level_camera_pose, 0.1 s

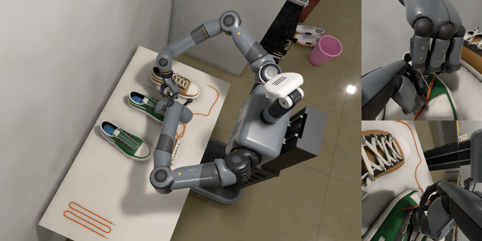R 70 1334 605, -39 81 -44, 89 20 -42, 4, tips 18 32 107, 25 61 109, 6 44 75, -13 40 67. L 58 1385 561, -2 99 16, 89 9 -45, 0, tips 17 -39 107, 24 -50 108, 6 -44 66, -13 -42 59. Base. Camera 1452, 10 93 34, 99 -11 0
R517833401461581456589520458004t500500500i500500500m500500500r500500500 L514846390498599516589509455000t500500500i500500500m500500500r500500500 B500500500

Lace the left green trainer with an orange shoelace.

R517835401461581456589521460005 Lt501498499i500500499m500500502r500501501
